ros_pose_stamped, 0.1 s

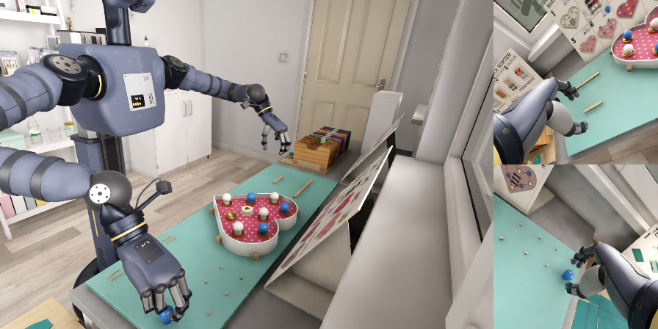R 550 -437 62, 0 0 -100, 99 -17 0, 40, tips 15 19 125, 24 74 125, 6 74 125, -10 40 66, -21 40 59. L 521 245 142, 0 0 -100, -99 16 0, 56, tips 15 -11 124, 24 -82 126, 6 -82 125, -10 -40 66, -22 -39 59. Base. Camera 804 -716 489, -35 85 -39, 92 40 6
right_pose: {position: {x: 0.5499, y: -0.4369, z: 0.0622}, orientation: {x: -0.764, y: -0.646, z: 0.001, w: 0.001}}
right_gripper: {position: 0.0398}
right_thumb: {thumb_x: 0.0146, thumb_y: 0.0189, thumb_z: 0.1246}
right_index: {index_x: 0.0237, index_y: 0.0738, index_z: 0.1252}
right_middle: {middle_x: 0.0063, middle_y: 0.0737, middle_z: 0.1251}
right_ring: {ring_x: -0.0100, ring_y: 0.0399, ring_z: 0.0660}
right_little: {little_x: -0.0212, little_y: 0.0395, little_z: 0.0591}
left_pose: {position: {x: 0.5211, y: 0.2448, z: 0.1421}, orientation: {x: -0.647, y: 0.763, z: 0.002, w: 0.001}}
left_gripper: {position: 0.0559}
left_thumb: {thumb_x: 0.0154, thumb_y: -0.0112, thumb_z: 0.1243}
left_index: {index_x: 0.0236, index_y: -0.0819, index_z: 0.1256}
left_middle: {middle_x: 0.0064, middle_y: -0.0824, middle_z: 0.1254}
left_ring: {ring_x: -0.0102, ring_y: -0.0404, ring_z: 0.0660}
left_little: {little_x: -0.0216, little_y: -0.0386, little_z: 0.0592}
base: {forward: 0.0000, left: 0.0000, turn_left: 0.000}

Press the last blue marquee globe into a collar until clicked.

right_pose: {position: {x: 0.5501, y: -0.4368, z: 0.0503}, orientation: {x: -0.764, y: -0.646, z: 0.000, w: 0.001}}
right_gripper: {position: 0.0321}
right_thumb: {thumb_x: 0.0146, thumb_y: 0.0233, thumb_z: 0.1246}
right_index: {index_x: 0.0237, index_y: 0.0700, index_z: 0.1252}
right_middle: {middle_x: 0.0063, middle_y: 0.0688, middle_z: 0.1251}
right_ring: {ring_x: -0.0101, ring_y: 0.0404, ring_z: 0.0653}
right_little: {little_x: -0.0210, little_y: 0.0395, little_z: 0.0590}
left_pose: {position: {x: 0.5212, y: 0.2448, z: 0.1420}, orientation: {x: -0.647, y: 0.763, z: 0.002, w: 0.001}}
left_gripper: {position: 0.0558}
left_thumb: {thumb_x: 0.0155, thumb_y: -0.0113, thumb_z: 0.1243}
left_index: {index_x: 0.0241, index_y: -0.0819, index_z: 0.1256}
left_middle: {middle_x: 0.0063, middle_y: -0.0818, middle_z: 0.1253}
left_ring: {ring_x: -0.0102, ring_y: -0.0406, ring_z: 0.0659}
left_little: {little_x: -0.0210, little_y: -0.0387, little_z: 0.0594}
